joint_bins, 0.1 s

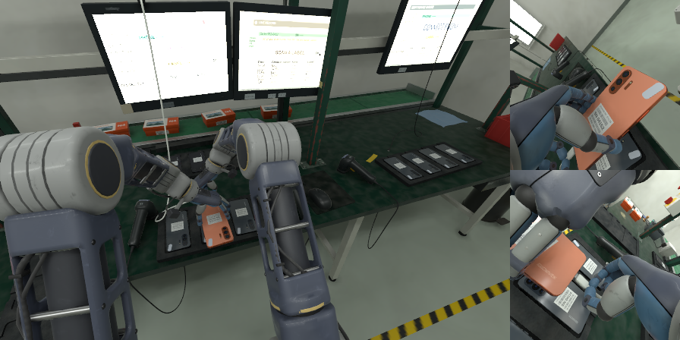R joints 5 44 9 80 30 65 -100, 728 -41 879, -13 -7 -99, 1 100 -7, 0, tips 15 31 91, 16 43 92, 5 36 60, -8 34 54. L joints -4 28 7 108 47 50 -110, 624 -47 897, -7 -2 -100, -3 100 -1, 70, tips 12 0 105, 17 -82 106, 3 -82 105, -10 -82 103. Torso joints 441. Camera 145 -26 1445, 75 -24 -61, -30 -95 0

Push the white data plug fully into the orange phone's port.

128 127 128 130 128 127 127 0 128 128 128 128 128 128 128 128 127 128 128 127 128 128 128 128 128 128 128 174 128 128 128 128 128 128 128 128 128 128 128 128 128
